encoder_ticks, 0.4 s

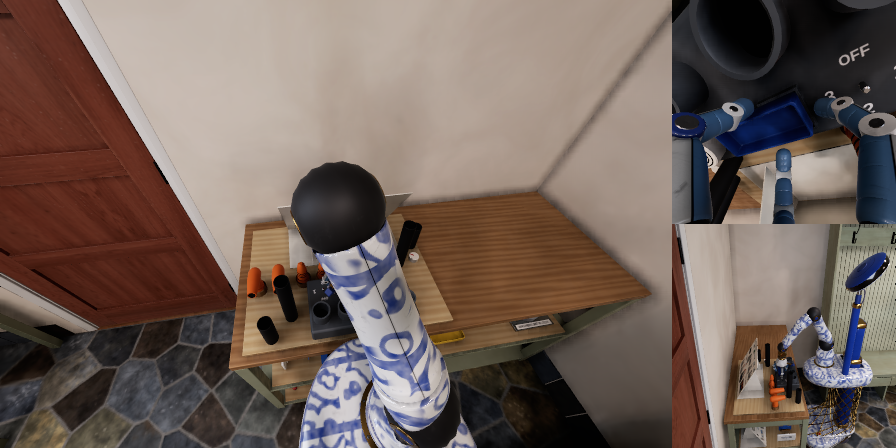R joints -42 26 -33 128 7 31 -23, 403 37 99, 0 -19 -98, 87 49 -9, 67, tips 0 -41 147, 36 21 147, -36 20 147. Torso joints 535. Base. Camera 19 138 779, 68 -11 -73, -16 -99 0
1565,2347,1675,3509,2123,2405,1781,67,0,-41,147,36,21,147,-36,20,147,535,0,0,2048

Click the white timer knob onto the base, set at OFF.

1555,2288,1640,3490,2082,2474,1788,88,0,-53,147,46,27,147,-46,26,147,535,0,0,2048
